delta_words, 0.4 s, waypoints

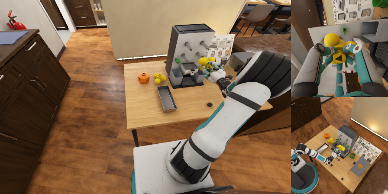R 462 488 667, -16 1 99, -85 50 -14, 40, tips 0 -27 146, 27 -9 147, 17 23 147, -17 23 147, -28 -9 147. Base. Head -9 52. Camera 724, 0 78 62, 100 0 0

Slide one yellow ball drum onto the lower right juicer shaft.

R left 6 away 43 tipaway 0 close 15t500524486i466511477m479471477r521472477l533511478
